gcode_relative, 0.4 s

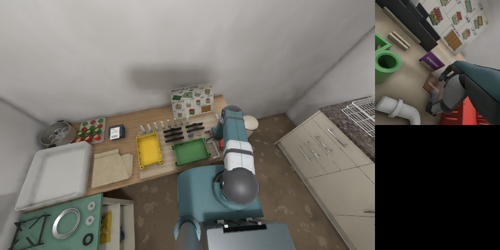R 559 -112 7, 0 -16 -99, 100 -2 0, 25, tips 16 19 107, 17 74 107, 6 44 64. Base. Head -4 58. Camera 9 169 1080, 53 -3 -84, -6 -100 0

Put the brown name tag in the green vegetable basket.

G91 G1 X0.5 Y0.5 Z13.0 A0.0 B0.0 C0.0 S9.9
M100 (middle) 0.0 1.0 -0.6
